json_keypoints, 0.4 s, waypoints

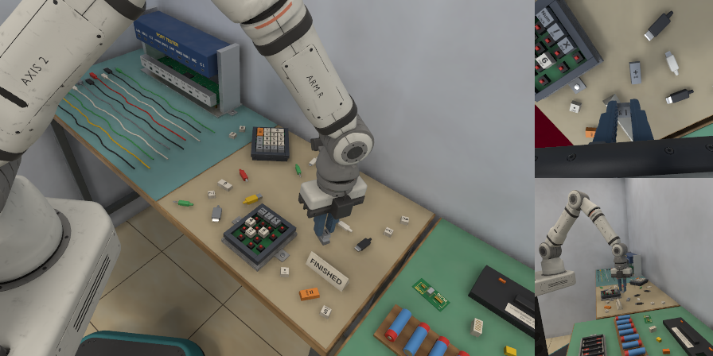R 217 -504 899, 0 0 -100, 44 -90 0, 15. Base. Camera -259 -408 1479, 72 3 -69, 9 -100 4
{"arm": {"points": [217.5, -503.8, 1019.0, 209.5, -487.7, 899.0, 225.0, -519.5, 898.9]}, "base": [0.0, 0.0, 0.000]}

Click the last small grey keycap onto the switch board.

{"arm": {"points": [232.4, -463.7, 1015.9, 220.2, -453.4, 895.9, 244.5, -472.6, 895.8]}}
